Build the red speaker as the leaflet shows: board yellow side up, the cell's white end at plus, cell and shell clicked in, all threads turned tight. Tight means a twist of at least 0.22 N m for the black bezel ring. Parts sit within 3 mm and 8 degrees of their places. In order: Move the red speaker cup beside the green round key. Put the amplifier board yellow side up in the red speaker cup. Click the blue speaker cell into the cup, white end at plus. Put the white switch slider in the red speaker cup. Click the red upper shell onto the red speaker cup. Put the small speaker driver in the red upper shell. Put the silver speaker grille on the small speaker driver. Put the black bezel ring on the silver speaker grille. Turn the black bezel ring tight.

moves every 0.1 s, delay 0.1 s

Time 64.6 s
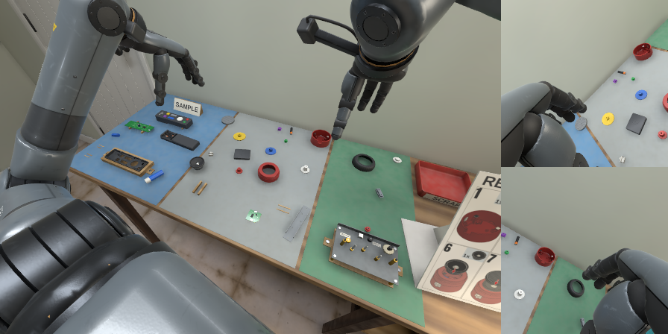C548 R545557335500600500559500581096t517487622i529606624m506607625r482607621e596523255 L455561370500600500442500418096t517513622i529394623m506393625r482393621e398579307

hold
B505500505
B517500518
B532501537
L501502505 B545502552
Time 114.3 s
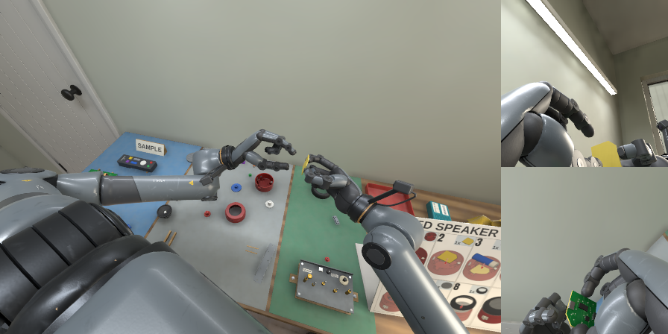C548 R529591334408482534525539589019t517522608i526570609m506545566r487542558e587612209 L519588339592518465469587461013t517474624i525433625m506456575r487460566e397578305

L505501499501499500500
L511502497501498500500
L514501496501498500500e505508502
L514501496
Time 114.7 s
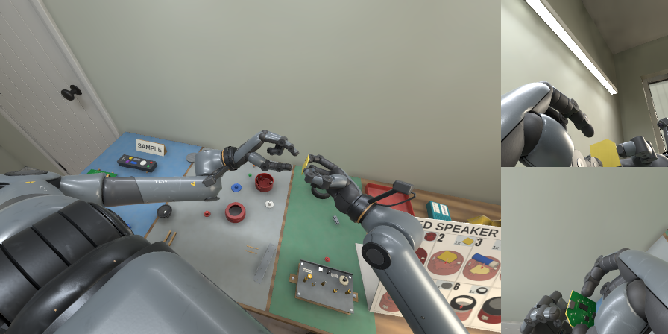C548 R529591334408482534525539589018t517522608i526570609m506544568r487541560e587612209 L521589338593518467469587461013t517474624i525433625m506456575r487460566e398580305

L511502496501499501500
L508502497
L505501498
hold
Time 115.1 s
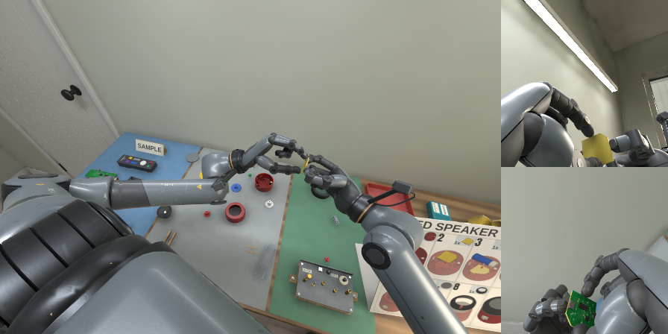C548 R529591334408481534525539589018t517522608i526570609m506544568r487541560e587612209 L526590337593519468469587462013t517474624i525433625m506456575r487460566e400583306

L501500499
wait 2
Lt500498500i500502500
Lt500494500i500506500
hold
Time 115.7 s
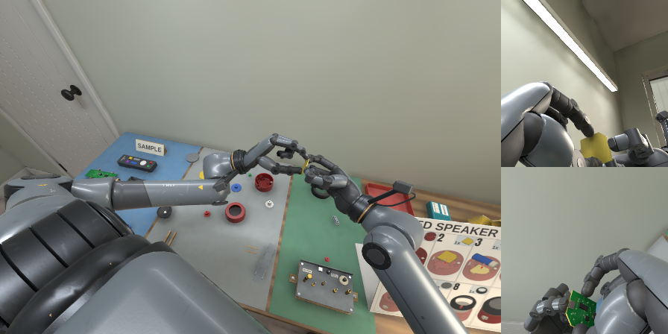C548 R529591334408481534525539589018t517522608i526570609m506544568r487541560e587612209 L527590337593519468469587462013t517474624i525433625m506456575r487460566e400583306

Li499507500
Lt500495500i499507499
Rm500500501r500500501 Lt500495500i500502499
Rt500503500i499496499 Lt500496499i499506498m500500499
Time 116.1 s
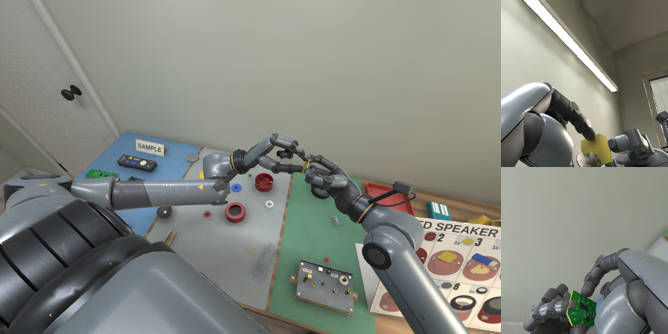C548 R530591334408482534525539589018t517522607i526570609m506544568r487541560e587612209 L527590337593519468469587462006t517470624i525438626m506456575r487460566e400583306

Rm500500499r500500499 Lt501493498i499509497m500500497r500500497
Ri500495498
Rt501504499m500501498r500501498 Lm500500497r500500497
Rm500501498r500501498 Lm500500497r500500497
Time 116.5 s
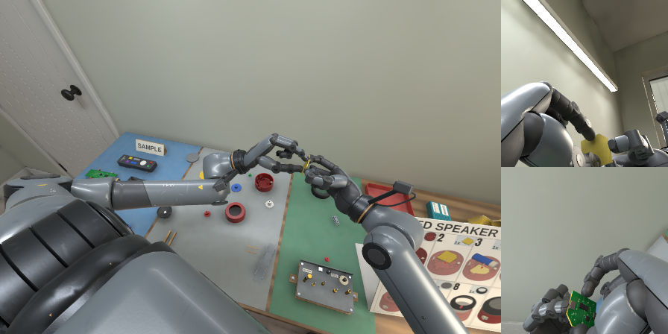C548 R530591334408482534525539588018t517522608i526570609m506544567r487541560e587612209 L527590337593519468469587462006t516469624i525438625m506456573r487460564e400583306

hold
Lm500500497r500500497
Rt501503499i500496499
Rt500501500i500498500 Lm500500497r500499497
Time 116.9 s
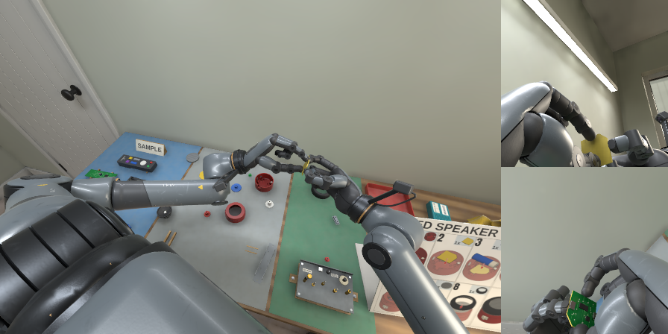C548 R530591334408482534525539588019t517522608i526570609m506545566r487542558e587612209 L527590337593519468469587462006t516469624i525438625m506456569r487460561e400583306

Rt500499500i500501500
Lm500500497
Rt500498500i500502500
Rt500497500i500503500
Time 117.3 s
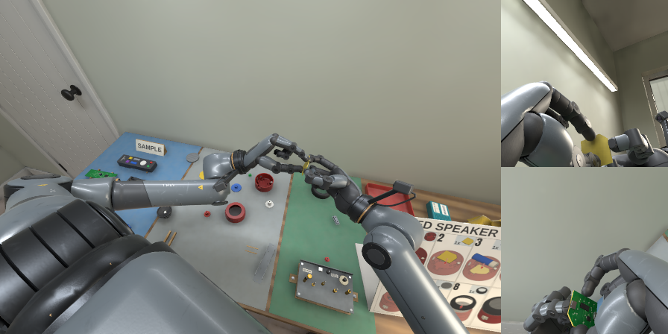C548 R529591334408481534525539589020t517521608i526571609m506545566r487542558e587612209 L527590337593519468469587462006t516470624i525438625m506456566r487459558e400583306

Rt500496500i500504500
hold
Rm500499504r500499504
Rm500499506r500499505
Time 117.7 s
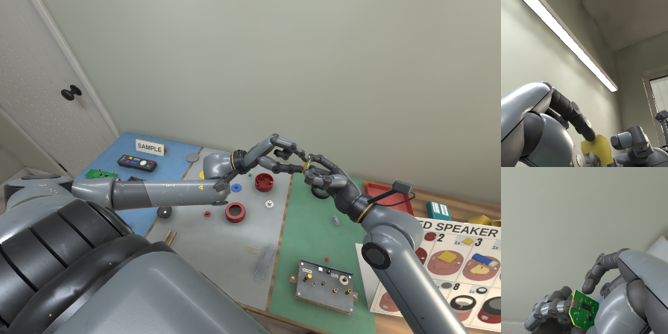C548 R529591334408482534525539589026t517517608i527574609m506545566r487542558e587612209 L527590337593519468469587462006t516470624i525439625m506456565r487459558e400583306

Rm500499507r500499505
R501500499m500500505r500499505
R503501499m500500503
R509502497m500500502
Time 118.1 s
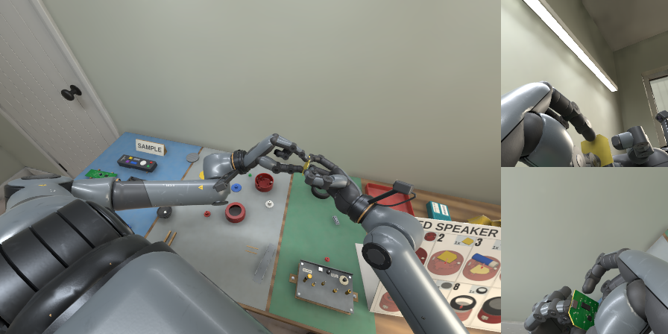C548 R530591333408481534525539589026t517517608i527575609m506544573r487541565e587612209 L527590337593519468469587462006t516470624i525439625m506456565r487459558e400583306

R515502495r500500501 L500500500
R523502492500500496500r500500501 L493500503500499501500
R530501491500500490500 L484501508500498503500
R536498491501500481500 L481508513498495508500
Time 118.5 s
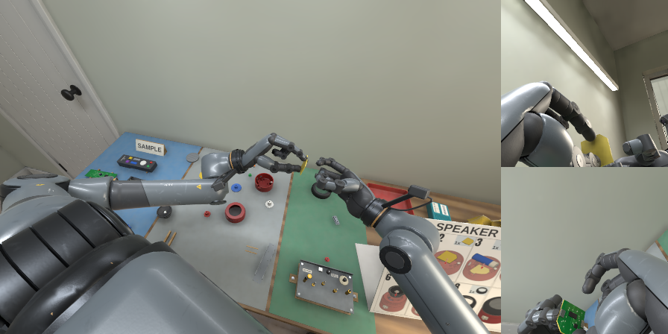C548 R537592331407486535527538588026t517517608i527575609m506544574r487540566e592608206 L525590338593520469469587462006t516470624i525439625m506456565r487459558e399582305

R540495491501500473500 L484518518497491514500
R543493491501500467500 L489528522496486521500
R545493491501501464500 L494536525495483527500
R545492491502501463500 L496540526494482529500
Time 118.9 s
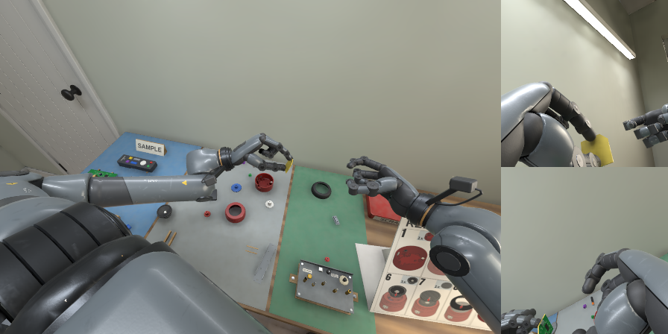C548 R555592327410524535541523588026t517517608i527575609m506544574r487540567e605594201 L519600347589542482455575452006t516470624i525439625m506456565r487459558e394576302

R544493491501501462500 L496541528494481530500
R543493491501501462500 L496542529495481530500
R542494491501500463500 L497542529495481531500
R542495491501500463500 L498542529494481531500e527536507
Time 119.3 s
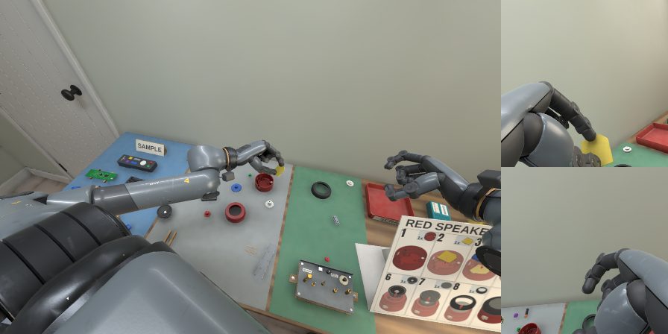C548 R575590323437568537547496588026t517517608i527575609m506544574r487540567e613579197 L516619360565576499444548432006t516470624i525439625m506456565r487459558e395584296

R542495492502501463500 L498543529494481530500
R542496492502501462500 L498544530495481530500
R541497491501501463500 L498544530495482530500
R539497492501501465500 L498541529496485525500
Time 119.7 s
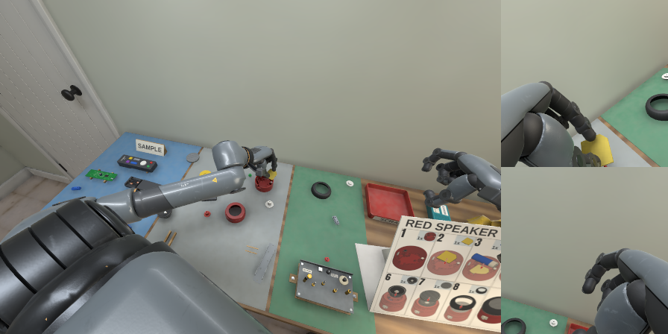C548 R595589319484591539538469587026t517517608i527575609m506544574r487540567e616569192 L513639372526596504452517414006t516470624i525439625m506456565r487459558e408598302

R537499492501501467500 L498538526497488519500
R529499493501500474500 L498531520499493512500
R519499495501500482500e499497494 L499521513500497506500
R509500497501500490500e500496497 L499511507
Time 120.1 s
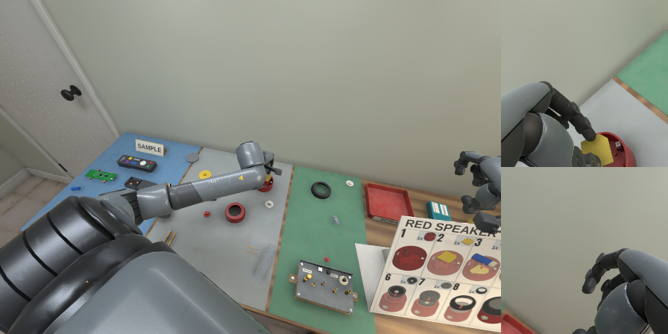C548 R610588315524589540522455587026t517517608i527575609m506544574r487540567e615566188 L511654382501600502463502407006t516470624i525439625m506456565r487459558e423603311

R502500499e500499500
L499500500500500500500
hold
L500500500
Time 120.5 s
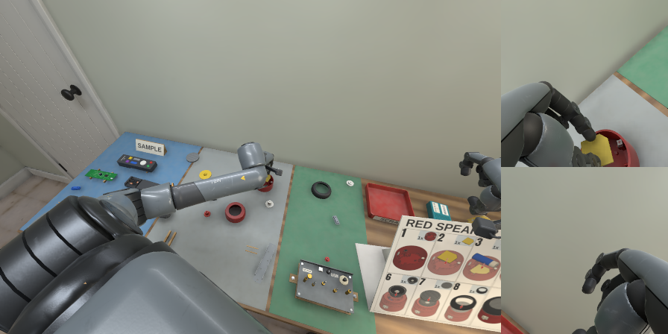C548 R612588315529587540519454586026t517517608i527575609m506544574r487540567e615565187 L511656383500600502463502407006t516470624i525439625m506456565r487459558e425603312

L499503500500501500500
L497507501499502499500
L496509501499502499500
L498508501500502500500
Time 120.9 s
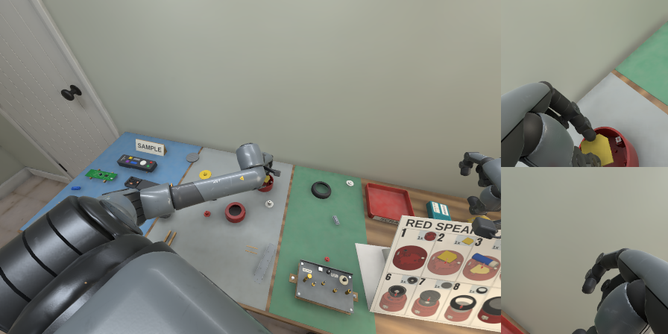C548 R612588315529587540520454586026t517517608i527575609m506544574r487540567e615565187 L511658384501600501461502408006t516470624i525439625m506456565r487459558e425603312

L499509500500501500500
L500509499
L500511499
L500511500
